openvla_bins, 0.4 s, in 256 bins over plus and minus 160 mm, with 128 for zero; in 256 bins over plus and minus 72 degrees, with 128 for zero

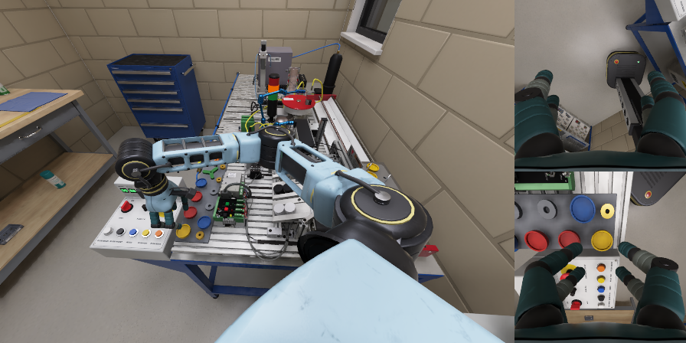R -239 130 504, 1 70 72, -5 72 -70, 43, tips 18 -29 131, 19 30 131, -19 29 131, -19 -29 131. L -443 234 143, 0 70 72, 70 -51 50, 112, tips 19 66 131, 19 -66 131, -19 -66 131, -19 66 131. Base. Head -46 46. Camera 571, 0 -70 -72

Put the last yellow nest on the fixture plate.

127 138 137 128 128 128 97 128 128 128 128 128 128 128 128 128 128 128 128 128 128 128 128 128 128 255 128 128 128 128 128 128 128 128 128 128 128 128 128 128 128 128 128
